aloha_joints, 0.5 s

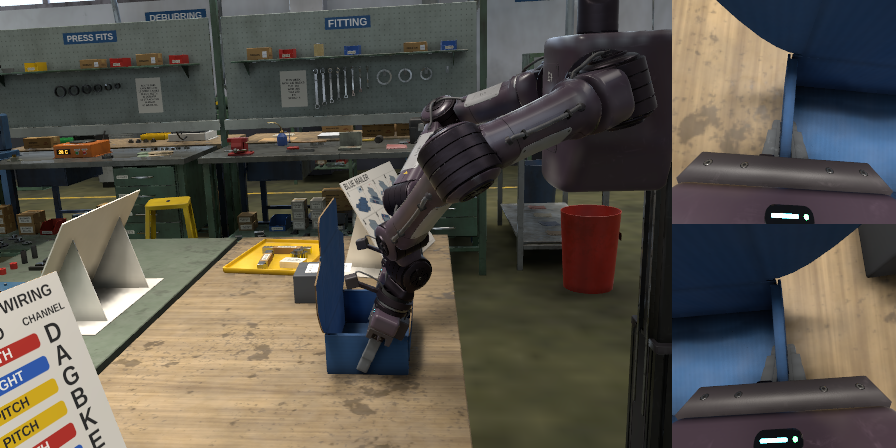R joints 74 33 -115 96 -43 -36 145, 486 -126 21, 39 0 -92, 0 -100 0, 9. L joints 74 35 -116 98 -40 -39 143, 484 135 23, 43 0 -91, 0 -100 0, 10. Torso joints 898. Base. Camera 349 1325 575, 14 -96 -23, -99 -14 -5
[1.286, 0.616, -2.028, 1.708, -0.700, -0.678, 2.492, 0.09, 1.290, 0.575, -2.015, 1.670, -0.752, -0.632, 2.522, 0.08, 0.898, 0.000, 0.000, 0.000]

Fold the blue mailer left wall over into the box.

[1.276, 0.599, -2.068, 1.671, -0.651, -0.669, 2.476, 0.07, 1.288, 0.587, -2.039, 1.681, -0.698, -0.663, 2.489, 0.02, 0.896, 0.000, 0.000, 0.000]
